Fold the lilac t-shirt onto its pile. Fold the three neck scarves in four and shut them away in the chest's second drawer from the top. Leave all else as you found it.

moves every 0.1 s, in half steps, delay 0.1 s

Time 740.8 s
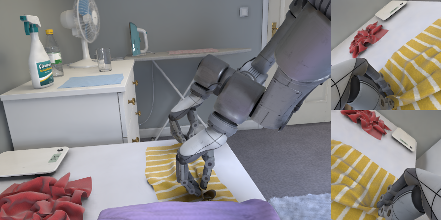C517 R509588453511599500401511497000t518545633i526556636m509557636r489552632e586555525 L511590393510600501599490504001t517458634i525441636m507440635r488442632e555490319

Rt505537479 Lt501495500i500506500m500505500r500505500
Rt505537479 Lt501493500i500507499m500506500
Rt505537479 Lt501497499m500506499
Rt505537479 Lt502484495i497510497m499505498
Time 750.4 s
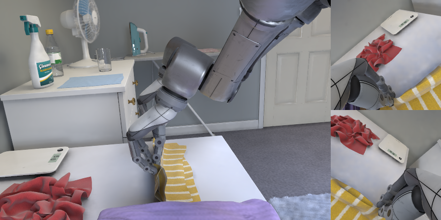C517 R485575455512599499401512500000t518545633i526556636m509557636r489552632e570544519 L485575392512599500599488500000t518454635i526445636m502448635r488449631e551474324

R477524498499500496500t505537479 L483528498t506456475
R479522497499498496500t505537479 L483528496499500496500t506456475
R480520495t505537479e459476459 L483528496499500494500t506456475
R480520493500498498500t505537479 L483526498499500494500t506456475
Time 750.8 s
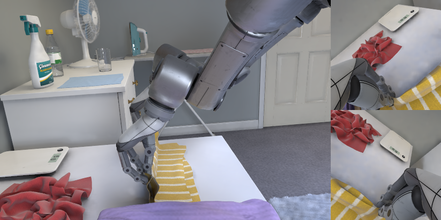C517 R479580455516599499401516499000t518545633i526556636m509557636r489552632e567543516 L479581392515599500599485500000t518454635i527445636m502448635r488449631e549477328

R480518493499498496500t505537479 L486526502499500494500t506456475
R481516490t505537479 L490528502499500494500t506456475
R482512486498496499500t505537479 L493528504499502494500t506456475
R480506480t505537479 L494526508500502494500t506456475
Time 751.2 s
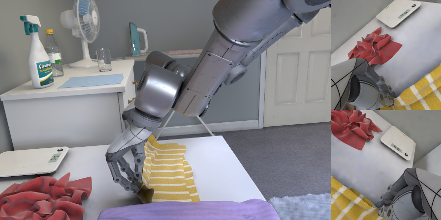C517 R473585455519598500402519500000t518545633i526556636m509557636r489552632e564541513 L474586392519598500598481500000t518453635i527444636m502448635r488449631e547480333

R480502478496496499500t505537479 L497524511500502492500t506456475
R479498476496494499500t505537479 L502524514500500492500t506456475
R484492471t505537479 L511520520500502494500t506456475
R492486469495492503500t505537479 L520518522502502493500t506456475
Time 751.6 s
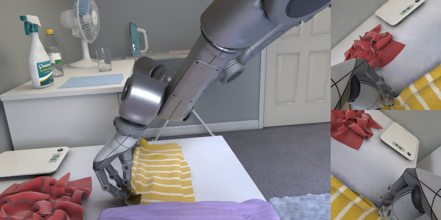C517 R467589455523597499403523500000t518545633i526556636m509557636r489552632e560539509 L467589392522597500597478501000t518453635i527444636m502448635r488449631e545483339

R502480467t505537479 L531514523t506456475
Rt505537479 Lt506457475
Rt505537479 L541510525t506457475
Rt505537479 Lt506456475
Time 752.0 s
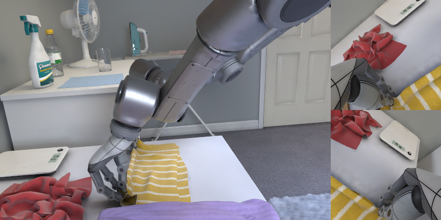C517 R465590455523597499403523500000t518545633i526556636m509557636r489552632e559538507 L465590392523597500597477500000t518453635i527444636m502448635r488449631e544484341

Rt505537479 Lt506457475
R511474462t505537479 Lt506457475
Rt504531484i494479490m497489493r500502500 Lt505464481i493521490m503508495r500496500
R509472461t500511495i497495497m497500497r500508500 L540510527t501487493i497503498m503496499r500492501
R507470461t498491500i500513500m498511499r500513500 L538508527t498510498i498490499m503486500r500483501
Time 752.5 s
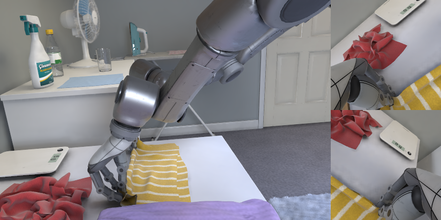C517 R465591455523597499403523501000t518545633i526557636m509557636r489553632e559538507 L465590391523597500597477500000t518453635i527443636m504447635r488447631e544484341

R507470461t497485501i499513499m499513499r500516500 L538508527t497517499i498486499m502483500r500488500
R508470459t497482502i499513499m499512500r500512500 L538508529t497519500i499486498m502485501r500491499
R508470459t498491501i499505499m499505500 Lt498511501i500493500m501494501r500494499
R506468459494488508500i500501500 L541510531t500502501
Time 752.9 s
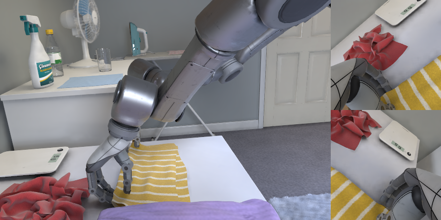C517 R464590455523597499403523501024t515531634i525571635m507571635r489570632e558537506 L464590392523597500597477500025t515470634i525429635m507429635r488432631e544484342

R506468457t500501500m500499500 L539510531504500493500i500502500
R508468457 L539508531
R508468457 L541508531i500501500
R508468457
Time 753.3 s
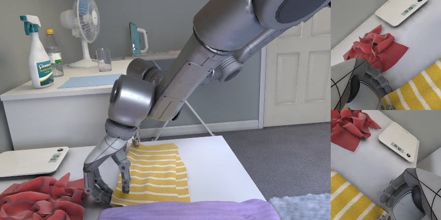C517 R463590455523597499403523500024t515531634i525571635m506571635r489571632e558537506 L462590392523597500597477500024t515470635i525430635m507429635r488429631e544484343

R509468454 L546512534
hold
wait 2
R513468455493488506500 L550510535
R511464456 L550508535
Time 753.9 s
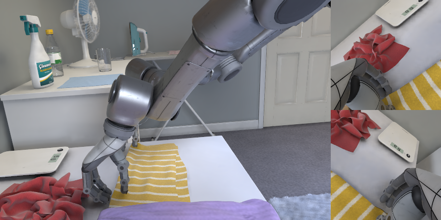C517 R462590455523597500403523500023t515531634i525571635m506571635r489571632e557536505 L462590391523597500597477500024t515469635i525430635m507429635r488429631e544484343

R509452456 L548496535
R509440456 L546484534
R512426460 L547468531
R520420464494490508500 L551460530505502495500e490508540
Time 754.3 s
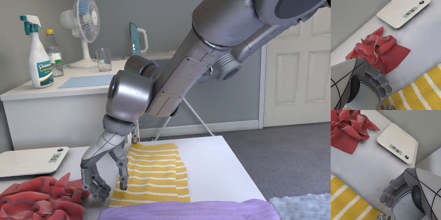C517 R461587455523597499403523500023t515531634i525571635m506570635r489571632e556535506 L461586391523597500597477501024t515469635i525430635m507429635r488429631e544482342

R531422467496492509500 L560460526503502497500
R542428471 L567460520502502500500
R547432474496492507500 L567462514500502500500
R548434477496494507500e483480490 L565464510500502500500
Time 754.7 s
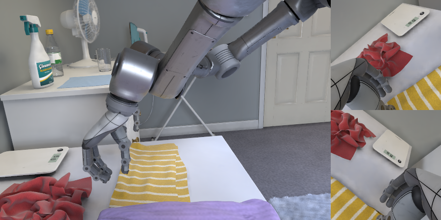C517 R465576456521598500402521501023t515531634i525571635m506570635r489571632e557534510 L465575391520598500598480500024t515469635i525430635m507429635r488429631e546472337

R549442481498494507500 L564466506500502500500e495498514
R550452487498494509500 L565472504500500500500
R558462491498496509500 L566480502499500502500
R561470495500498506500 L568482499499502504500
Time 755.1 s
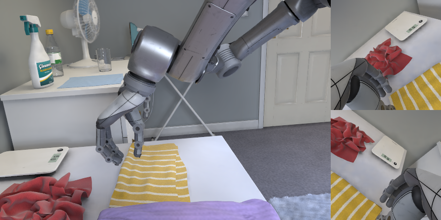C517 R473566457516599499401516501023t515531634i525571635m506570635r489571632e560535517 L473565390515599500599485501024t515469635i525430635m507429635r488429631e549464329

R561474497500498506500 L570484499499502504500
R557476496500498506500 L563486496499502504500e496508507
R545482497501498504500 L548492496499500502500e491508515
R531490500500498502500 L532496496498500500500e485518522
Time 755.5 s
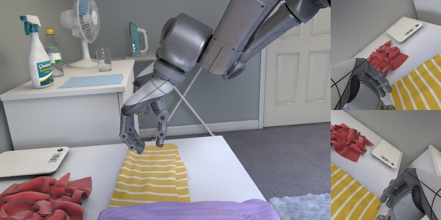C517 R485560457510600499400510501023t515531634i525571635m506570635r489571632e565539522 L486560390509600501600491500024t515469635i525430635m507429635r488429631e554462321

R516498500 L518502497e482522525
hold
hold
hold
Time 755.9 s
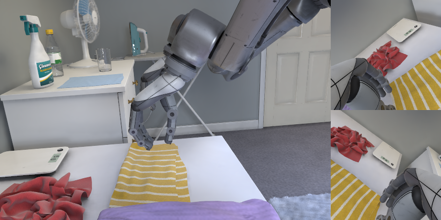C517 R489559457508600499400508500023t515531634i525571635m506570635r489571632e567539523 L489559390508600500600492500024t515469635i525430635m507429635r488429631e555461319

hold
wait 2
L505504497
hold
L506504499
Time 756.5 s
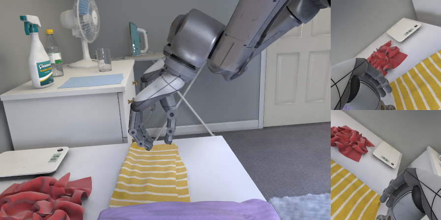C517 R489559457509600499400509500023t515531634i525571635m506570635r489571632e567539523 L489559389509600500600491500024t515469635i525430635m507429635r488429631e555461319

hold
Rt500498500i500501500m500502500r500501500
R505500505500504502500t499495500i500505500m500505500r500505500 L506502500
R510498516501510504500t499492500i500508500m500508500r500508500
R516496529502518508500t498490500i500510500m500510500r500510500 L506498499498502500500
R519494541502526510500t498490500i500510500m500511500r500511500 L508496498498504500500
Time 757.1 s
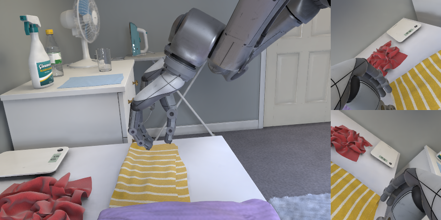C517 R489558459507600499400507504033t515526634i525576635m506575635r489576632e568540524 L489558390509600500600491500024t515469635i525430635m507429635r488429631e555461319

R520492546503528512500t498490500i500509500m500510500r500510500 L508496500498504500500
R520492546505528511500t499494500 L508496500500504500500
R520492546505528511500e496496499 L508496500500504500500
R522494546503528512500 L508496500498504500500
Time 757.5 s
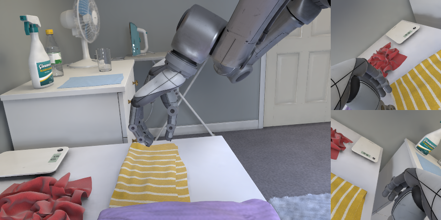C517 R493556469498600500403498524057t513514634i525587635m507588635r489589632e573543527 L490556390508600500600492497024t515469635i525430635m507429635r488429631e556460318

R521498550501528510500 L508496500498504500500
R520504555498530509500 L508496500500504500500
R519508557496530509500 L506496500500504502500
R517510558494528510500 L506496499499504502500
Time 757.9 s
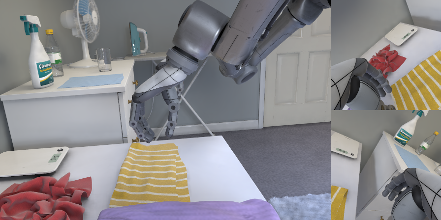C517 R496555481490600501411491545058t513514634i525588635m507589635r489589632e580546532 L490554390507600500600493494024t515469635i525430635m507429635r488429631e557459317

R517512560494528508500e512504505 L508498498498504500500
R520512561494528508500e510502506 L508496500498504500500
R520514561494528510500e511506503 L506496500500504500500
R519514559492528510500e510508498 L506496500500504500500
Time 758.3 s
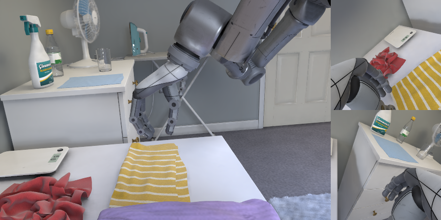C517 R499557494483599498424489564058t513514634i525588635m507589635r489589632e589549537 L490553390505600500599495491024t515469635i525430635m507429635r488429631e558458316

R517512560492528510500e507506496 L508496498500504500500
R517512560494528510500e503506495 L508496498498504500500
R514522562492528510500e507508494 L508498500498504500500
R507532566489526515500e513510495 L508498500500504500500
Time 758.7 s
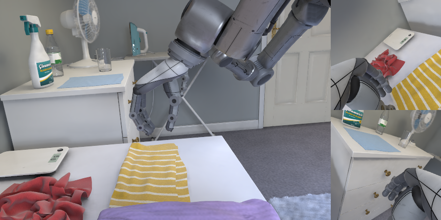C517 R502559508475597496440488579058t513514634i525588635m507589635r489589632e599552540 L490551390504600500599496488024t515469635i525430635m507429635r488429631e559457315

R503536569490524517500e513510495 L508496498500504500500
R503536569490522517500e509510494 L508496498
R503538569490522517500e503510489 L508496498498504500500
R503538569490524517500e498510484 L508496500
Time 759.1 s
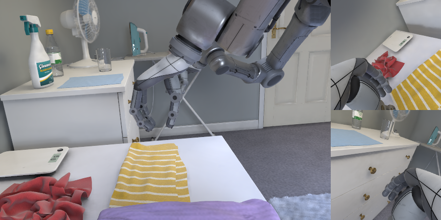C517 R502566523463593493457490590058t513514634i525588635m507589635r489589632e611555543 L491549390503600500599497485024t515469635i525430635m507429635r488429631e560456314

R501538568488524518500e493510481 L506496500500504500500
R501538568488524518500e487510481 L506498499500504500500
R503538567488524518500e482512478 L508498498500504500500
R503538567490524517500e477512475 L508496498499504502500
